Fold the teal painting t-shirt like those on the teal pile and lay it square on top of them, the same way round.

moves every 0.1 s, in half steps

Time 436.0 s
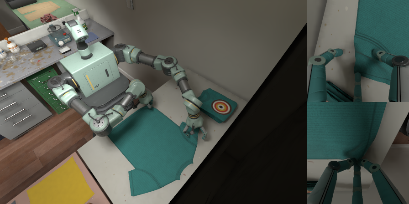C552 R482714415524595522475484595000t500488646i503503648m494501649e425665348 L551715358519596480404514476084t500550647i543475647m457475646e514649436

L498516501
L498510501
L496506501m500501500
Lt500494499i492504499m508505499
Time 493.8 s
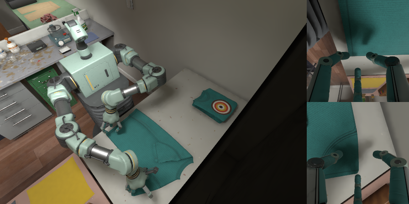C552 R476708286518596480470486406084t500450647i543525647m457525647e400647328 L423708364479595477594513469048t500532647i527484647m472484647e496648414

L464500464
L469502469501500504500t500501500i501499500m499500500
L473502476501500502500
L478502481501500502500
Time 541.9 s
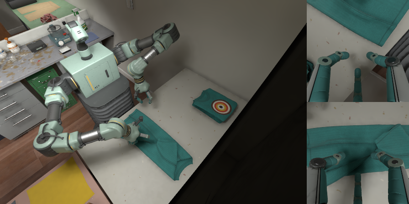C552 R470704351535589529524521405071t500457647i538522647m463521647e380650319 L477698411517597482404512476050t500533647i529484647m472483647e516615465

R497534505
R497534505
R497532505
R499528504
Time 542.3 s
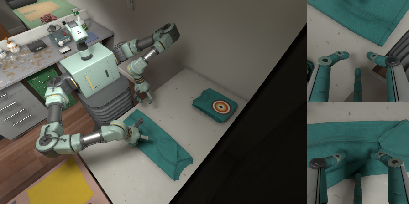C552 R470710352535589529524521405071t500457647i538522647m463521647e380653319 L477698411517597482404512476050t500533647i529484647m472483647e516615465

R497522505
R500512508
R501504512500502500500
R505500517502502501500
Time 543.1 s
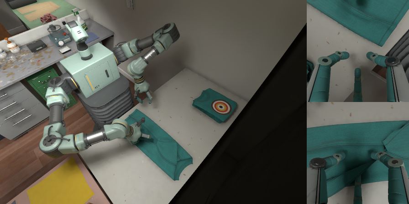C552 R471712356535589529521523405071t500457647i538522647m463521647e382656320 L477698411517597482404512476050t500533647i529484647m472483647e516615465

R504496522502506501500
R504496524502506501500
R503498526502506501500
R501498527502506501500
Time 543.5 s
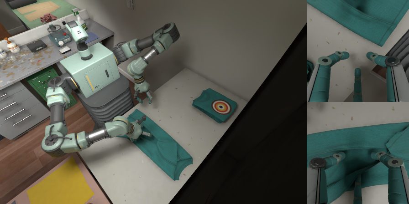C552 R472712360535589529518524405071t500457647i538522647m463522647e384656320 L477698411517597482404512476050t500533647i529484647m472483647e516615465

R500498525503506503500
R498496525503506503500
R496498526503506503500
R493498527502506501500
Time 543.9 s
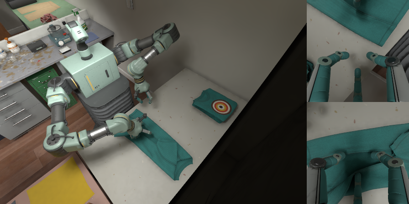C552 R472712364535589529514526404071t500457647i538522647m463522647e386656321 L477698411517597482404512476050t500533647i529484647m472483647e516615465

R490498525502508501500
R486498524503508503500
R483498523503508503500
R479498522505508503500
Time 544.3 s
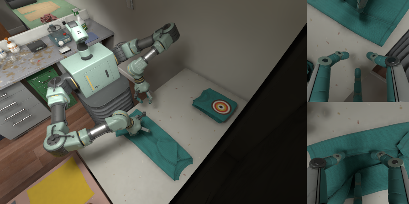C552 R470712368534589529509528404071t500457647i538522647m463522647e386656321 L477698411517597482404512476050t500533647i529484647m472483647e516615465

R476498521505508503500
R474498519505508503500
R472498518503508503500
R469498516503508503500
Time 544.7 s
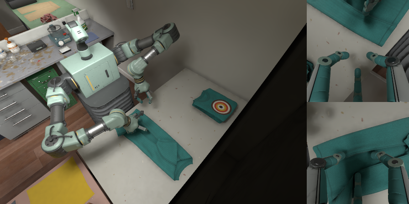C552 R465713371534589530504531405071t500457647i538522647m463522647e384657320 L477698411517597482404512476050t500533647i529484647m472483647e516615465

R469498516503508503500
R469498514503508503500
R466498513503508503500
R466498513503506503500
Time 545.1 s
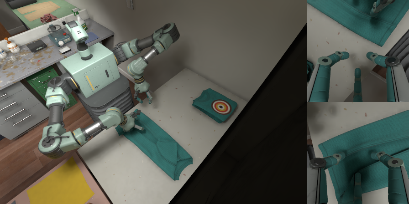C552 R460713373534589530498532405071t500457647i538522647m463522647e381657319 L477698411517597482404512476050t500533647i529484647m472483647e516615465

R466498513505506503500
R470498512505506503500
R470498512503508503500
R473498513503508503500
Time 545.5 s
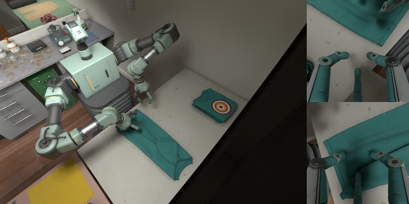C552 R455713375534589530494534406071t500457647i538522647m463522647e377658318 L477698411517597482404512476050t500533647i529484647m472483647e516615465

R475498515503508503500
R477498516502506501500m499500500
R480498518502506501500
R482498519502506501500
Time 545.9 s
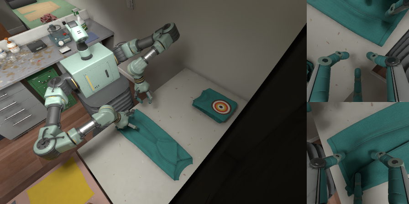C552 R451713378534589530490536407071t500457647i538522647m463522647e376658318 L477698411517597482404512476050t500533647i529484647m472483647e516615465

R486500518503506503500
R489500520503506503500
R491498519503506503500
R491498521
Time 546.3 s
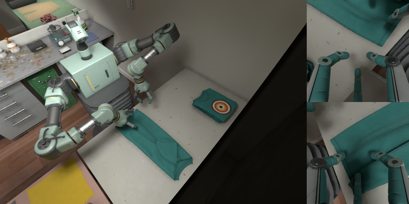C552 R450713381533589531486537408071t500457647i538522647m463522647e376659318 L477698411517597482404512476050t500533647i529484647m472483647e516615465

R493498520502504501500
R495498520502504501500
R494498518502504501500
R496498518502504501500
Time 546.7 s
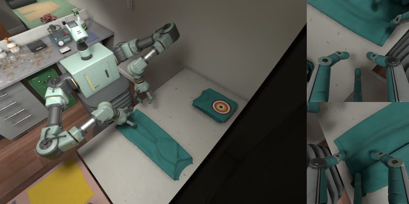C552 R449713384533589531483538409071t500457647i538522647m462522647e377659318 L477698411517597482404512476050t500533647i529484647m472483647e516615465

R496498516501504502500
hold
R498498507500502500500
hold
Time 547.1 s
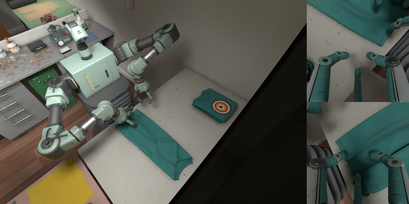C552 R449713385533589531481538410071t500457647i538522647m462522647e379659319 L477698411517597482404512476050t500533647i529484647m472483647e516615465

hold
hold
R499490498i499500500 L506496492499496502500
R499480496t500501500i499499500m501500500 L516494481497492505500t500498500i499500500m501501500
R500470492t500504499i494497498m506497499 L526492473496486507500t500499500i499501500
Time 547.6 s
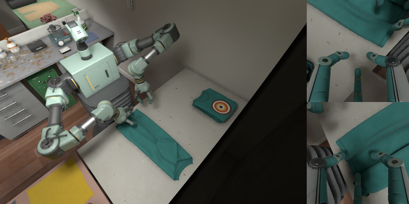C552 R449712385533589531482539410071t500457647i538522647m462522647e378659319 L478697410516597482404511474050t500533647i529484647m472483647e516616466

R499464490t500502500i498499500m502499500 L529490468494484508500i499500500
R499466490t500505500i493496499m507496499 L532490465492482510500t500499500i498501500m501501500
R499468490t500499500i500500501m500500501 L533490460490482511500t500498500i498501500m502501500
R504474482502506499500t500501500 L536490457490480511500t500495499i496503499m505503499
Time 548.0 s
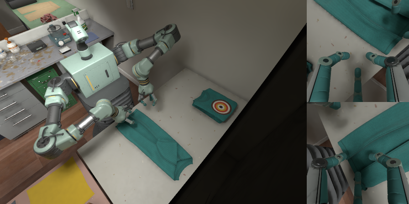C552 R449707383533589531482538410060t500461646i532519646m468519646e377655318 L484696404512597479407504464046t500531647i527484647m473484647e518619468

R511478470504512499500i500500501m500500501 L539492452490478511500t500498500i498501500m502501500
R516482459504518499500t500502500i500500499m500500499 L541492450489476513500t500495499i495503499m505503499
R518482452506522498500t500503500i498499499m502499499 L542494446489476513500t500499500i499501500m501500500
R521482447506524500500t500504499i494496498m506496498 L543496443490474515500t500497499i497502499m504502499
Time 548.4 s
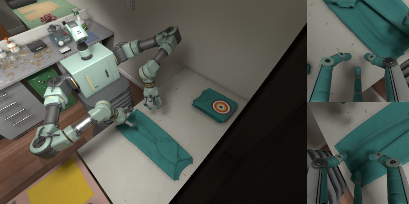C552 R451703377536588530474541412060t500461646i533519646m467519646e374654318 L491695395508597475413495452037t500526646i523487646m477487646e520623469

R524480442508526498500t500502500i498498500m502498500 L542496441490474515500t500501500i501499500m499500500
R529480437508528498500t500505499i494497499m506497499 L543498437488472516500t500497499i497502499m504502499
R534482433508532498500t500512497i486492495m514492495 L543500435487472514500t500499501i499500501m500500501
R537484430508534500500t500501501i500500501m500500501 L544502433486470516500t500495499i494504498m507504498
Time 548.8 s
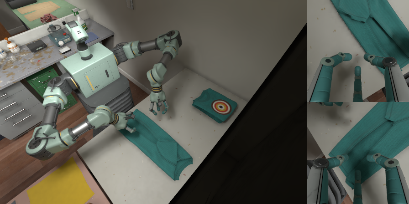C552 R456700366542587528460545420045t500468645i526515645m474515645e370655317 L498695384504595470422484439033t500525646i522488646m479488646e521628466

R541486429508534500500t500507499i491495498m509495498 L542504431488470516500t500499501i500500501m501501501e502526468
R547488426510536497500t500498502i504503503m496503503 L543506429486470516500t500497499i496502499m504503499
R551492427510538497500t500505499i494497499m506497499 L541508427488472516500t500492497i490505496m509506496
R555496426510538497500t500500501i503501502m498501502 L539510428486470516500t500499500i499500500m501500500
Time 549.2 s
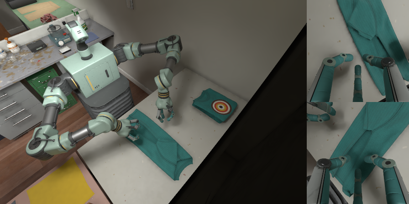C552 R465699354547585524445550433038t500471646i522513645m477513645e370656317 L506697372500593464436472428023t500520645i517490645m484491645e522632461

R557498427510538497500t500504499i495497498m505497498 L538510426486470516500t500496499i495503498m506503498
R561500426510538497500t500513496i484491493m516491493 L536514426486470516500t500503502i504498503m495497503
R564504429510540497500t500503501i498499501m501499501 L535514427488470516500t500498499i497502499m503502499
R567508431510540497500t500500502 L533518427488472516500t500501501i502499502m497498502
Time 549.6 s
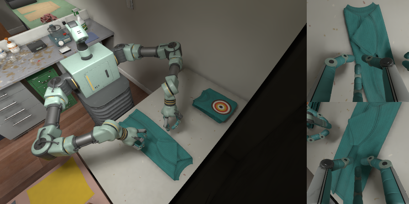C552 R475699341553583518432554450017t500481644i513507642m487508642e375657318 L512699358498590457453461421020t500519645i516491645m485491645e521639454

R569512432510540497500t500499501i501501502m499500502 L531518430488472516500t500497499i497502499m504502498
R570514436508538498500t500501501i502501502m498501502 L529520430487474514500t500500502i501499502m498499502
R571518440508536498500t500505499i494497498m506497498 L526520433489474513500t500497499i496503498m505503498
R570520444508534498500t500513494i484490491m516491491 L524520434489476513500t500490496i486508493m514508493
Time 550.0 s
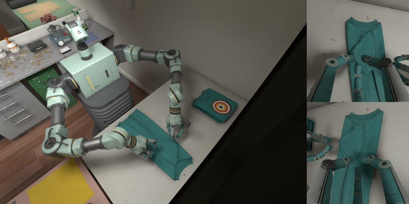C552 R488702329557582510423557470023t500479646i516510646m483510646e384660320 L518703346498587450470452418018t500518646i514491645m486492645e519645446

R567522447508534498500t500503501i499499501m502499501 L521520437489476513500t500499500i499501500m501501500
R566522452508532498500t500503499i496498499m504498499 L519520439488478511500t500496499i496502499m504502499
R563522457506530498500t500495504i506504505m494504505 L516520444490478511500t500504504i506496505m493496505
R560522461506528498500t500500501i500500501m500500501 L515518448490480509500t500500501i500500501m500500501
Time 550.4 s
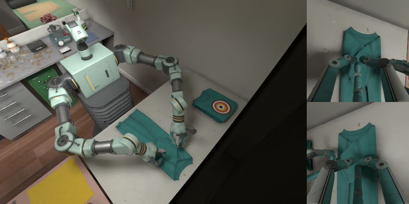C552 R500706320558581503420558488010t500485645i510506644m490506644e395662325 L522707335498584445485446417007t500513645i509495644m492495644e515651438

R557522464506526498500t500506497i492495496m508495496 L514518453492482508500t500502502i504498503m495497503
R550520468505522497500t500501500i500499500m500499500 L512516458492484508500
R543518474503518497500t500506497i493496496m507496496 L509514463494486508500m497498501
R527510485501512498500t500497503i506504504m494504504 L506508476
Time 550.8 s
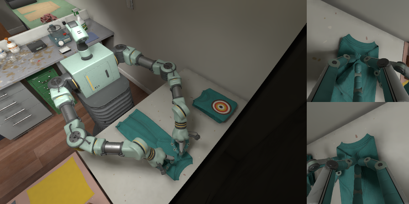C552 R509710314559581498419559501005t500487644i508504643m492504643e405664330 L524710327499581441496441419014t500515647i513493647m487493646e511656431

Rt500501500i499500500m501500500
Rt500497502i506504503m494504503
Rt500498501
Ri504502502
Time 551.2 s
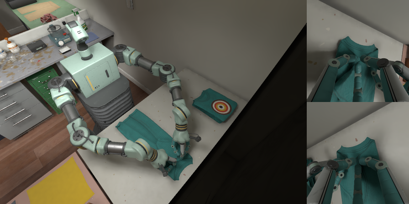C552 R511711313559580497420559503011t500486646i511507645m489507645e407665332 L525711325500581441498441419014t500515647i513493647m487492646e510657429

L497496503
hold
R499500502 L497498503
R499502502 L497502503
R499506502 L497506503
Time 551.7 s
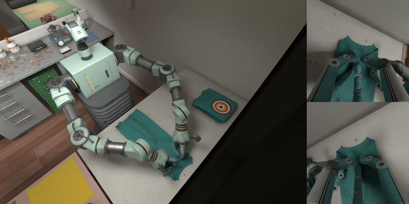C552 R511712312559580497420559503014t500485646i513507647m487508646e407665332 L525711325500581441498441419014t500515647i513493647m487492646e510657429

R499510502 L497512503
R498514501 L497514503
R498516501 L497516503
R496514501 L497516503
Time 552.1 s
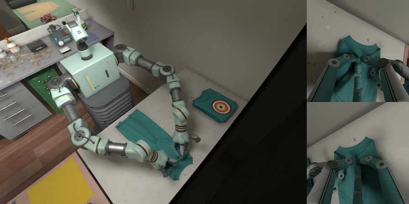C552 R511714312559580497420559503014t500485646i513507647m487508646e407666332 L525714325500581441498441419014t500515647i513493647m487492646e510659429

R497514503 L497516503
R497512503 L497514503
R499510502 L497510503
R496506501 L499506504
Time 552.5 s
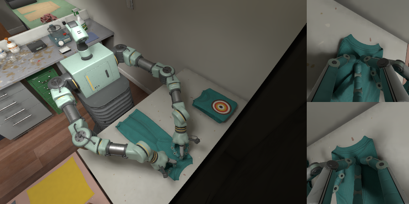C552 R511717312559580497420559503014t500485646i513507647m487508646e408668333 L525717325500581441498441419014t500515647i513493647m487492646e510660429

R494502500m500500501 L502502506
R491500496 L504500509
R488500495 L505498511
R488498493 L507498513
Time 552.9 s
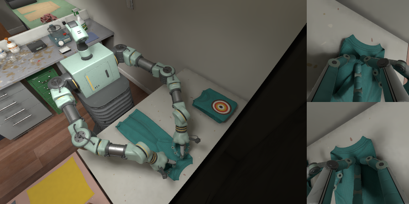C552 R510717311559580497420560503014t500485646i513507646m486506647e407668332 L526717326500581441498441419014t500515647i513493647m487492646e510661430

R488498493m501501500 L507498513
R488498493i500501500m501502500 L507498513
R488498493 L507498511
Rm501502500 L504496509
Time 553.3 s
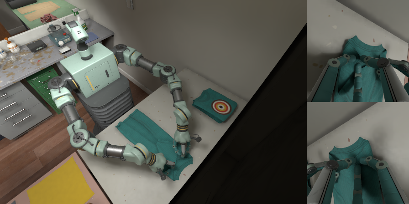C552 R509717310559580497420560503013t500485646i512507646m487506647e405668331 L527717328500581441498441419014t500515647i513493647m487493646e511661431

R493498498
Rm501502500 Li500499500
Ri501502501m501503500 Lm501500501
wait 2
Lm501500500
Rm500503501
L497498503m501500499
Ri502502501
Lm501499499
Rm499503500
hold
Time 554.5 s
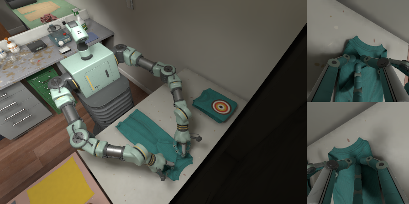C552 R508717310559580497420560503014t500485646i513508647m487508646e405668331 L528717328500581441498441419014t500515647i513492647m488492646e512661432

hold
R494498500i502501501 L500496506
R491498498m500502501 L502496508
R488498495 L507496511
R488498493 L507496511m500499500
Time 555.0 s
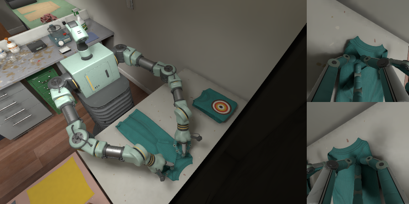C552 R508717309559580497420560503014t500485646i513507647m487508646e404668331 L528717329500581441498441419014t500515647i513492647m488492646e512661432

R487498491 L509496512m499500500
R487498491 L507498513
R488498493 L507498513
R488496495i502502501m500503501 L505496511t500501500i501500500
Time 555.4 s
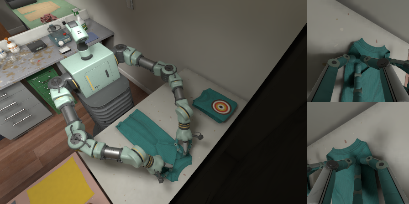C552 R506717307559580497420560503015t500485646i513507647m486507647e403668330 L530717330500581441498441419014t500515647i513492647m487492646e513661434

R491486498 L502486508
R492474500t500498501i503503501m499504501 L500474506t500502500i502499500m499499500
R492462502t500498500 L498460507t500501500
R491454504t500497500i502501499m498501499 L496452509t500502500i502499500m498498500
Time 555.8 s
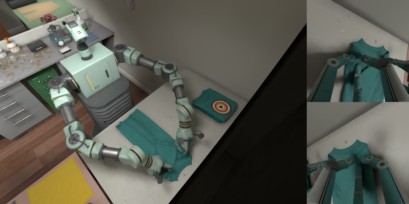C552 R505715306559580497420559503019t500484647i516510648m486511648e402667329 L531714331500581441498441419017t500517647i514492647m486492646e514659435

R487448505500500500500i500500499m498499499 L495448514m498499500
R483448507t500498500i501500499m498499499 L494450518t500502500i502499500m498499500
R477452508 L491452521
R478458510t500498500m498500500 L489458521t500502500i502499500m498499500
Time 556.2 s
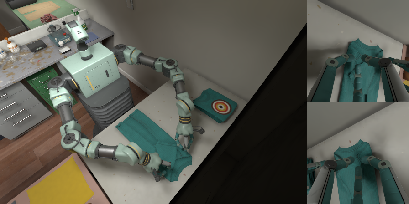C552 R503706307559580497420559503022t500481647i516510646m484510647e399662327 L530706333500581441498441419021t500519647i516491647m484491646e516654438

R478464510t500499500 L490464523
R480472509 L491472521
R485480506 L493480514
R491490504
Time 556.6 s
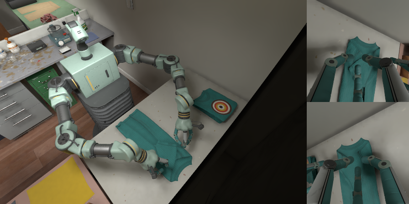C552 R499702308559580497420559503023t500480647i517510646m483510647e395660325 L529701337500581441498441419024t500520647i517490647m483490646e518651442

L497496503
hold
hold
R483496515499496502500t500499500i501501500 L486494518502502499500t500501500
R466492528497492505500t500498500i502501500m498501500 L474492534506506498500t500502500i502499500m499499500
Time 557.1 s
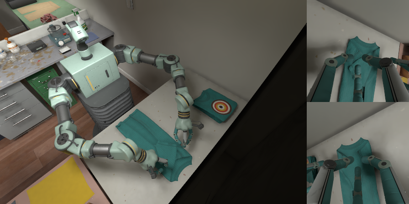C552 R499701309559581497419559503024t500480647i517510646m483510647e395659324 L529701337500581441498441419024t500520647i517490647m483490646e518650442

R448490538498490509500 L461490549507510496500
R439488545496488509500t500497500i503501500m497502500 L455488557509514496500t500502500i502498500m497499500
R437490550497486511500t500498500i502501500m498501500 L448488563509516496500m498499500
R434490555497482511500t500497500i503501500m498501500 L447490566511516495500t500503500i502499500m497498500
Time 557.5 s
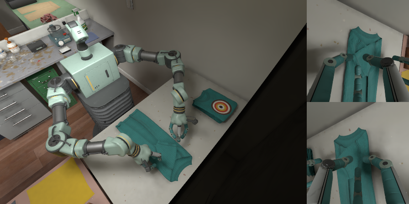C552 R490700316555583499417555496030t500477647i520511646m480511647e387657321 L522700346498583445491445417029t500523647i519488647m480489646e521647449

R428492558497482513500i502501500 L442492571513518495500i502499500m498499500
R425492561495480514500t500497500i503502500m497502500 L438492572515518494500t500503500i503499500m497498500
R422492564496480516500 L435492575515520494500
R422494566494478516500t500497500i503502500m497502500 L434494577515522494500t500503500i503498500m497498500e504470530
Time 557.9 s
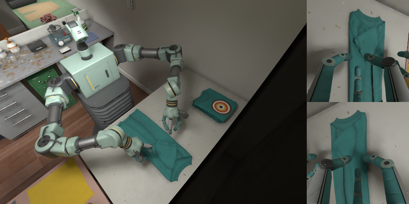C552 R477699326549587502414548485036t500474647i522513646m478513647e378654319 L512699358495588452480452415035t500526647i522487647m478487646e522642457

R420496566494478516500 L432496578515522494500
R423498568494476516500t500497500i503502500m497502500 L432500578517524493500t500504500i503498500m497498500
R423500570496476518500 L429502577517524493500
R425502569496476518500t500496500i503502500m497502500 L431502574519524493500t500503500i503498500m497498500
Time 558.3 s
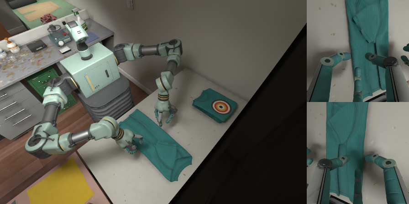C552 R464699337540592505412539472042t500471647i525515647m475515647e372650317 L500699371493592461467461414042t500530647i525485647m475485647e523637462

R427504569494476518500 L430504572519524493500t500502500i503499500
R429506568494476518500t500496500i503502500m497502500 L431506570517524493500t500503500i504498500m497498500
R432510565494476518500 L431510568517524493500
R438512564494476518500t500497500i503502500m497502500 L434512563517524493500t500503500i503498500m497499500
